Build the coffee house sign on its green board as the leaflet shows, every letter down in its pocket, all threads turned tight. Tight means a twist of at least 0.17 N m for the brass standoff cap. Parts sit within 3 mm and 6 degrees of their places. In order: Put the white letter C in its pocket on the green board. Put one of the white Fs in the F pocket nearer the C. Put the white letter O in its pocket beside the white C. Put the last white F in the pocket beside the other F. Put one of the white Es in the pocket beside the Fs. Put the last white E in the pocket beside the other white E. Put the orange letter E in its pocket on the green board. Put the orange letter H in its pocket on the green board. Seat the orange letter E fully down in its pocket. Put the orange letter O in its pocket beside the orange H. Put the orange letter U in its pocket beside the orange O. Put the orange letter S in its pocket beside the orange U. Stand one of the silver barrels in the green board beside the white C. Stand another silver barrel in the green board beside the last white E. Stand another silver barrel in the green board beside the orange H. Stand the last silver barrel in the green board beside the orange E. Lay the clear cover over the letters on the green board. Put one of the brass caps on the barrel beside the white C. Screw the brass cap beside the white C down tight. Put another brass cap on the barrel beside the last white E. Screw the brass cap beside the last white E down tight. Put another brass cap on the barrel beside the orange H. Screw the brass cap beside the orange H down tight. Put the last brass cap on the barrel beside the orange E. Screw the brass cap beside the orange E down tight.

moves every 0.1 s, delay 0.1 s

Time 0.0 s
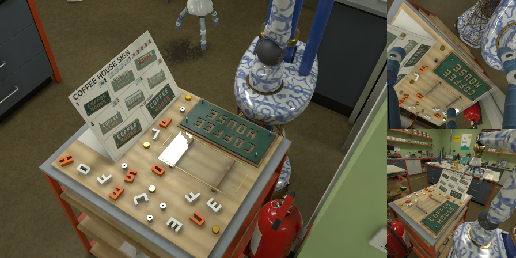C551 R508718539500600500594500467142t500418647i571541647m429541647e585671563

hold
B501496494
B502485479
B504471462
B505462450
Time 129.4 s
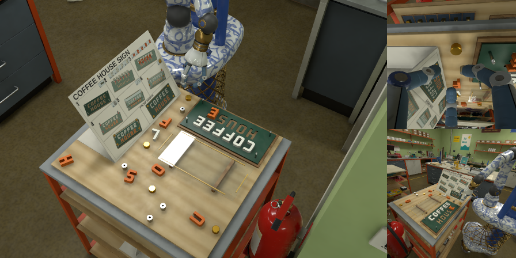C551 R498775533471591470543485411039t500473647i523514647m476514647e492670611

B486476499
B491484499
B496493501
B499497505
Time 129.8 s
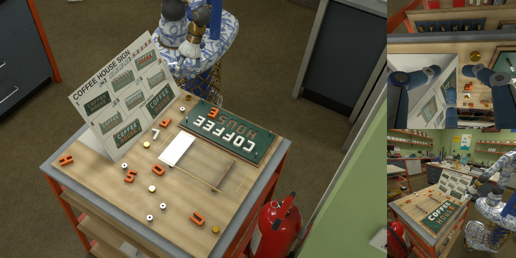C551 R493775542471591470543484411039t500473647i523514647m476514647e486670621

B500495510
B501491517
B501487524
B500484531
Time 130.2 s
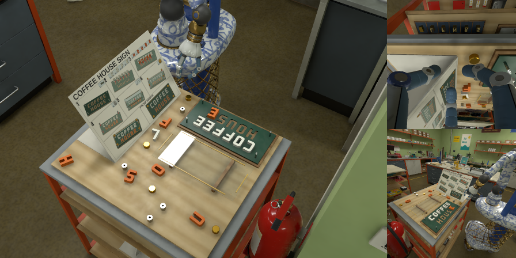C551 R494775543472591469547485413039t500473647i523514647m476514647e484670623

B500481538
B501478544
B502475549
B502471554
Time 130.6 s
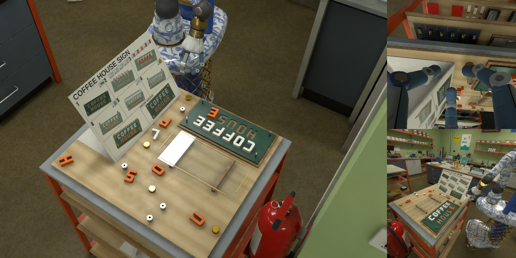C551 R498775549476591466557485419039t500473647i523514647m476514647e479670626

B502469560
B502467564
B502464568
B502462573
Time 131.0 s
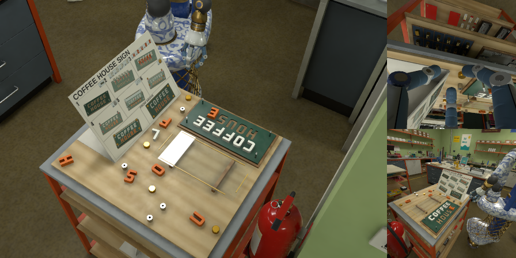C551 R502775558483591462571485431039t500473647i523514647m476514647e469670631

B502461576
B503459578
B503458580
B503457583
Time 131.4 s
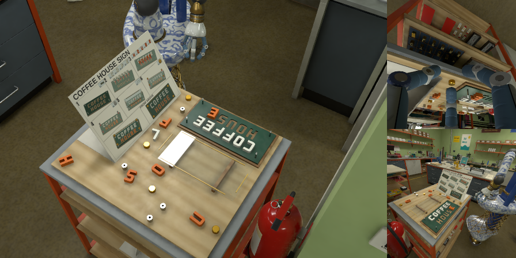C551 R504775571492591459585485449039t500473647i523514647m476514647e456670634

B503456584
B504456584
B504456584
B503456584
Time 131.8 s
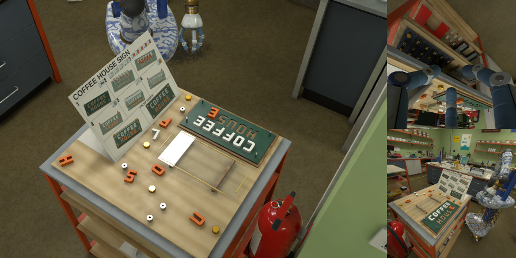C551 R503775585503591459595485473039t500473647i523514647m476514647e441670633

B503457583
B503458582
B503459578
B503460575
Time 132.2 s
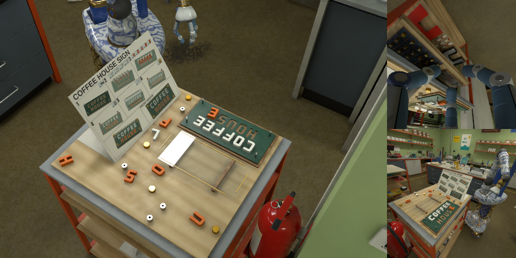C551 R499775598513591461599485497039t500473647i523514647m476514647e427670630

B503462573
B502464569
B502466565
B502469560
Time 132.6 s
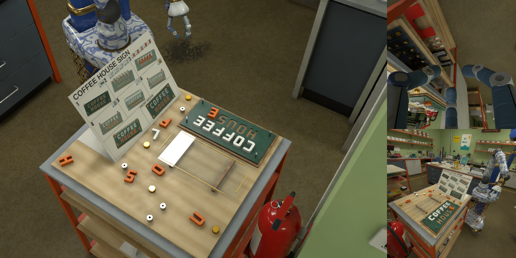C551 R493775608521591464597485519039t500473647i523514647m476514647e415670623

B501472555
B501474550
B501477544
B501480538
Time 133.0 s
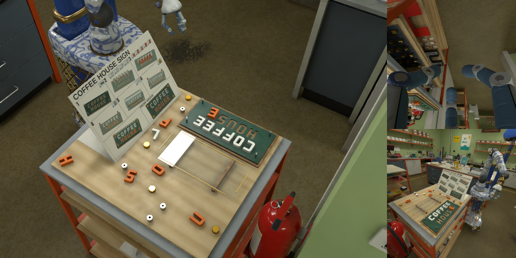C551 R487775615527591468593485534039t500473647i523514647m476514647e407670617

B501483532
B500487525
B500490518
B500494512
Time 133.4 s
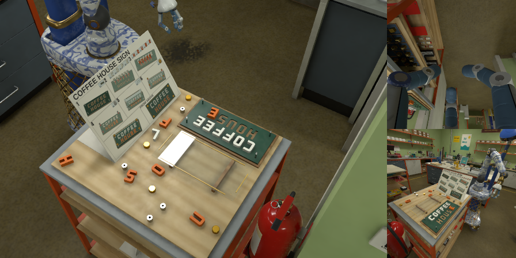C551 R483775618529591471589485542039t500473647i523514647m476514647e403670612

B500497506
B500493501
B500481499
B500468499
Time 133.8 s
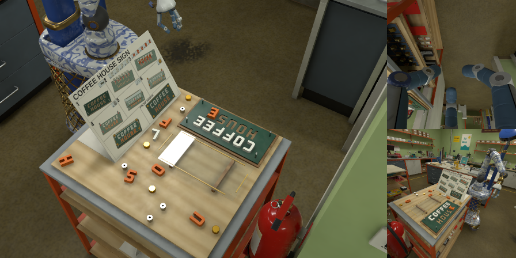C551 R482775617530591471589485544039t500473647i523514647m476514647e402670610

B500459500
B500456500
B500459499
B500466499
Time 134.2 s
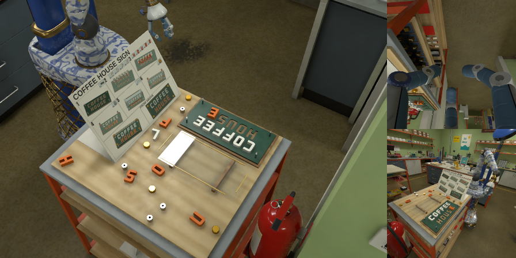C551 R472775602530591471589485544039t500473647i523514647m476514647e393670596

B500478500
hold
hold
hold
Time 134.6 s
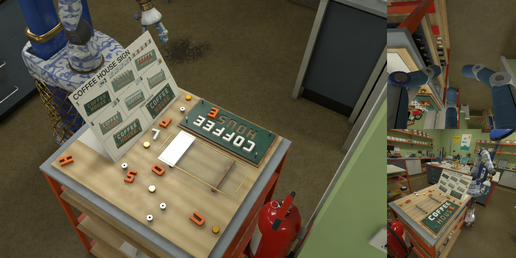C551 R468775595530591471589484544039t500473647i523514647m476514647e388670588

hold
hold
hold
hold
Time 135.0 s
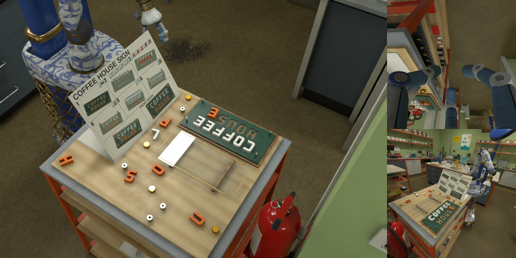C551 R468775595530591471589485544039t500473647i523514647m476514647e388670588

hold
hold
R493495494501502500500t500498500i502501500m499501500e489500497
R486490487503505499500t500496500i503502500m497502500e475500495
R477483479505508498500t500497500
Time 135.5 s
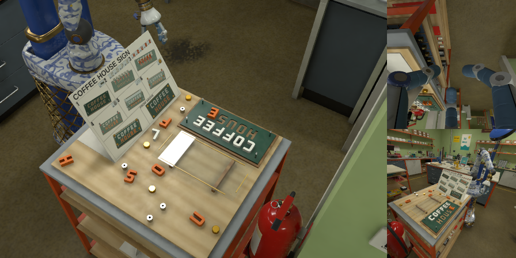C551 R466773594529591472590484541040t500472647i524514647m476514647e386670588

R469478472506511499500i502501500
R464475468506513499500
R462473466506514499500
R460472465507515499500
